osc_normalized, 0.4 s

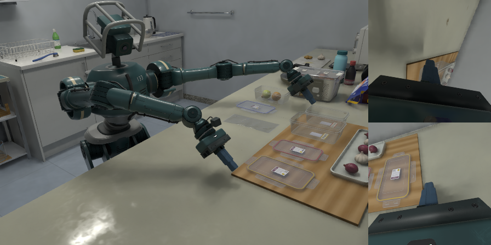R 717 50 60, 77 18 -62, 23 -97 0, 0. L 557 736 67, 69 15 -71, 70 12 70, 0. Base. Camera 1276 -529 569, -74 53 -41, 59 81 -4

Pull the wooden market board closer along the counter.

[0.009, 0.045, -0.192, 0.000, 0.000, 0.000, 1.00, 0.021, -0.014, -0.195, -0.050, -0.003, 0.035, 1.00, 0.000, 0.000, 0.000]
